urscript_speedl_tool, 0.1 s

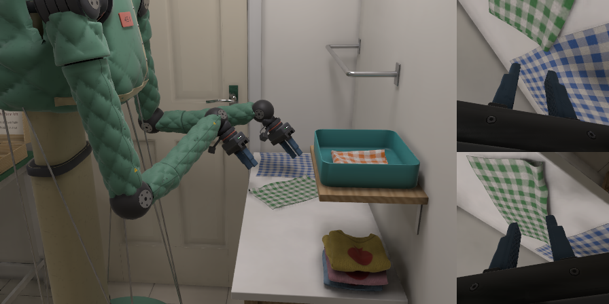R 71 602 1512, 60 77 -22, -41 53 74, 33. L 247 600 1609, 60 76 -22, -41 54 74, 33. Base. Camera 1477, -1 34 94, 100 2 0

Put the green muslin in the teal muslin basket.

speedl(in_tool([0.008, -0.028, 0.011, -0.15, -0.05, -0.13]), a=5) # right
rq_move(177) # right
speedl(in_tool([0.006, -0.004, -0.008, -0.12, 0.01, -0.12]), a=5) # left
rq_move(179) # left
set_base([0.000, 0.000, 0.00])
